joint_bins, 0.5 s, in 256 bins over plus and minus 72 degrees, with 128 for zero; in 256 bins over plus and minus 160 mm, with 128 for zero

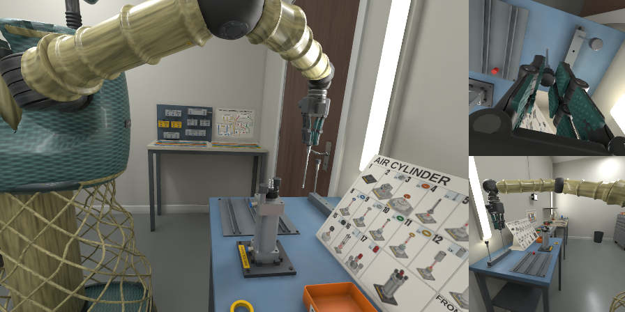R joints 109 30 70 80 109 84 -43, 868 -135 276, -2 0 -100, 100 -2 -2, 17. Torso joints 711. Base. Camera 471 -862 376, 16 96 -22, 99 -15 6

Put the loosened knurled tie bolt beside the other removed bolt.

123 121 127 114 128 127 120 22 128 128 128 128
